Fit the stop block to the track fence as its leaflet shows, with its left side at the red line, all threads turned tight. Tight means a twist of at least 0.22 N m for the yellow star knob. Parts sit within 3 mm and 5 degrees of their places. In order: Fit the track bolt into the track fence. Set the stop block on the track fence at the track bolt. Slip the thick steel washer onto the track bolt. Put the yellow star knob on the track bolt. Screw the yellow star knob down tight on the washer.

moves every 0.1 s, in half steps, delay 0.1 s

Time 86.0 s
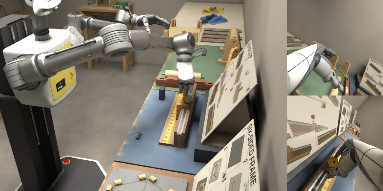C530 R543661519500600500497500400024t514523634i516578635m507549568r489546560e473590496 L519625646553538424415522451104t509510633i525388635m506387635r489387631e393630710

R499498498501408498500e478464423
R498498499502394499500t499497500i500503500
R496496499502392499500t500497500
R496498501502392499500i500502500e468496401
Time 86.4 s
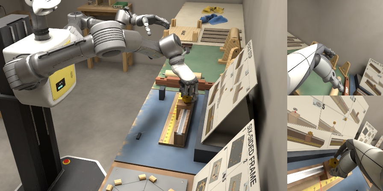C530 R544661519500600499561500421028t514520634i517580635m507549568r489546560e469583480 L519625646553538424415522451104t509510633i525388635m506387635r489387631e393630710

R496498501502392499500
R496500501502390499500t500501500m500499505r500498504e467516405
R498498499502392499500t500501500m500499506r500499506
R497498497502398499500m500500506r500499506
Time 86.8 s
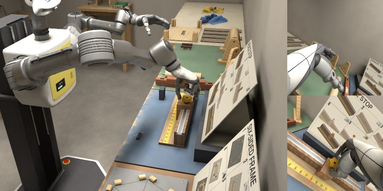C530 R543661519500600499599500490029t513519634i517581635m507548571r489545563e461584460 L519625646553538424415522451104t509510633i525388635m506387635r489387631e393630710

R495498497502402501500i499501500m500500506r500499506
R498498499504410501500m500499506r500499505
R500496500504418499500r500499503
R499496498502422499500e517584477
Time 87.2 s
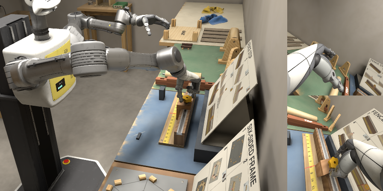C530 R543661519500600499583501556029t514520634i516582635m507547579r489544570e457587449 L519625646553538424416522451104t509510633i525388635m506387635r489387631e393630710

R498498499502416501500m500500501e531630484
R497502495502406501500
R497500495501398502500
R494498502501396502500
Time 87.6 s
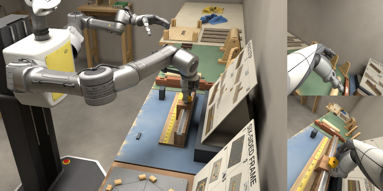C530 R543661519501600499530500595028t514520634i516582635m507547580r489543571e462608447 L519625646553538425416522451104t509510633i525388635m506387635r489387631e393630710

R493498504501414504500
R494500500501444504500
R495500497501472502500r500500501
hold
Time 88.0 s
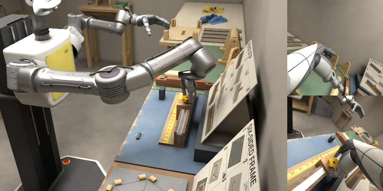C530 R543661519500600501477499597028t514520634i516582635m507547580r489543571e471615462 L519625646553538424416522451104t509510633i525388635m506387635r489387631e393630710

R496498499498498501500
hold
Ri500499500
R498498499500502500500t500504500i500495500
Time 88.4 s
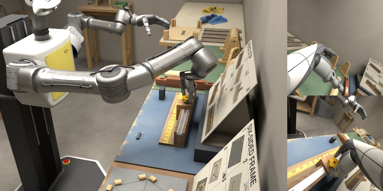C530 R543661519500600500475500597028t514520634i516582635m507547580r489543572e472615464 L519625646553538424416522451104t509510633i525388635m506387635r489387631e393630710

R497498497500504500500t501505500
R495498497500506500500i500495500
R496498499500508500500t500499500i500494500
R496500499500518500500t500502499i501496499r500500499
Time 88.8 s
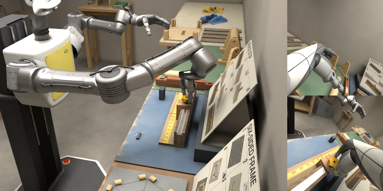C530 R543660519500600500478500598023t514523634i516578636m507547580r489543572e472615463 L519625646553538424416522451104t509510633i525388635m506387635r489387631e393630710

R498500499500530500500t500508499i501493499m500500498r500500497
R499498496500556500500t501513498i501491498m500500496e473488445
R499498498499586498500t501513498r500500497
R498498499501598498500t501513498i501489498m500500497r500500497e453450430
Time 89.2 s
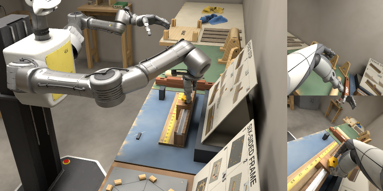C530 R543661519499600499511501599021t514524634i517576635m507547577r489544569e468614456 L519625646553538424415522451104t509510633i525388635m506387635r489387631e393630710

R496496501501596498500t501512498m500500497r500500497
R496496501501592498500t501512498m500500497r500500497e468422480
R498498501501590498500t501512498m500500497r500501497
R498498501501588498500t501512498m500500497r500501497e490438515
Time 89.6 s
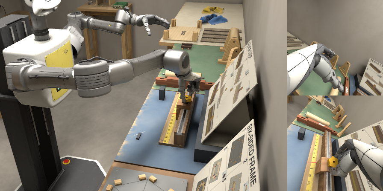C530 R543661519499600499573501568021t514524634i516576635m507547573r489544565e459601445 L519625646553538424415522451104t509510633i525388635m506387635r489387631e393630710

R498498501501592498500
R498498501499598498500t501512498m500500497r500501497
R499498502499604498500t501512498m500501497e527480557
R501498502499606498500t501512498r500501498
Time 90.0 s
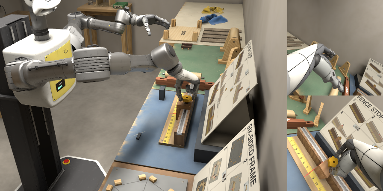C530 R543661519499600501600501505021t514524634i516576635m507547570r489545561e459592449 L519625646553538424416522451104t509510633i525388635m506387635r489387631e393630710

R500496500498606499500
R500498500498606501500e539486601
R500498500496608501500
R498496501496608501500
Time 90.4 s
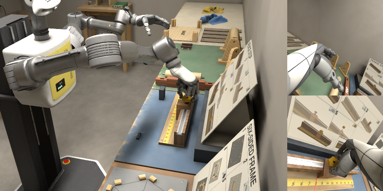C530 R543661518500600502573501432022t514524634i516576635m507548568r489546560e466588466 L519625646553538425416522451104t509510633i525388635m506387635r489387631e393630710

R498498501496606501500
R498498499496602501500t501513497m500501500r500501500e527522609
R496498499496582501500e514504602
R496498501498556501500t501512498e505496583
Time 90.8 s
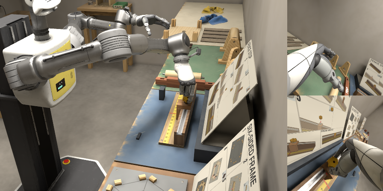C530 R543661518500600501506501400022t514524634i516576636m507548568r489546560e473591487 L519625646553538425416522451104t509510633i525388635m506387635r489387631e393630710

R498496499498530501500
R498496499
Rt501510498i501491498
Rt501507499i501494499
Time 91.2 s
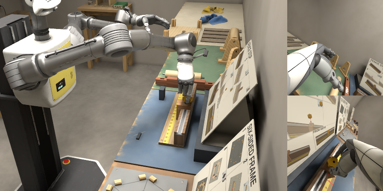C530 R543661518500600500487500401022t514524634i516576636m507549568r489547560e473590497 L519625646553538424416522451104t509510633i525388635m506387635r489387631e393630710

Rt500504499i500496499m500500501r500500501
Rt500502500i500498500
R498498499499496498500t500500501i500499500m500500499r500500499
R498498499500484500500t500499500i501500500m500500499r500500499
R498498499500468500500i500501500e492480484
R498498499502438499500
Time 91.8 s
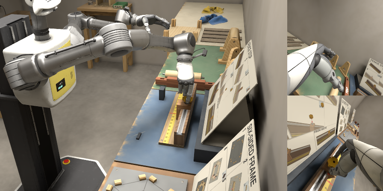C530 R543661518500600500493500400025t514522635i516578636m507549568r489547560e473589496 L519625646553538424416522451104t509510633i525388635m506387635r489387631e393630710

R498496499502408499500t500498500i500502500
R498496499502394499500t499496500i500504500m500499503r500499503
R498498499502392499500t499497500m500499506r500499505e471480404
R496500501502392499500m500500506r500499506
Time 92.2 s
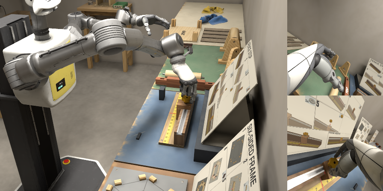C530 R543661518499600500551500414028t514520634i516580636m507548569r489546561e468582481 L519625646553538424415522451104t509510633i525388635m506387635r489387631e393630710

R496498501502392499500t500501500m500500507r500499506
R496498499502392499500m500499506r500499505e466516403
R498498499504392499500m500499505r500498504
R498498499504398499500r500499503e472518435
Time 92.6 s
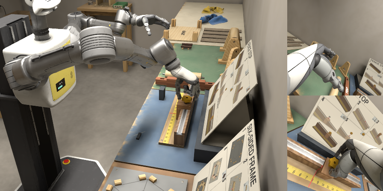C530 R543661519499600499597501477029t513519634i516582636m507547578r489545568e461582461 L519625646553538424415522451104t509510633i525388635m506387635r489387631e393630710

R498498499502404499500e480504462
R498496499502412499500
R498496499504418499500e504540474
R499498498502422501500e516592467
